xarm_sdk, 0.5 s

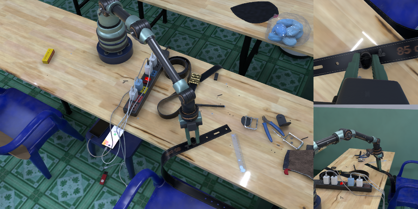R 570 -281 499, 20 -10 -97, -79 -60 -10, 21. Camera 818 -879 1596, -34 50 -80, 86 51 -5
arm.set_servo_cartesian([569.8, -280.6, 499.0, -173.9, -11.5, -54.3])
arm.set_gripper_position(228)

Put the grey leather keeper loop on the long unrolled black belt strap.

arm.set_servo_cartesian([570.8, -280.0, 516.3, -173.9, -11.5, -54.0])
arm.set_gripper_position(366)
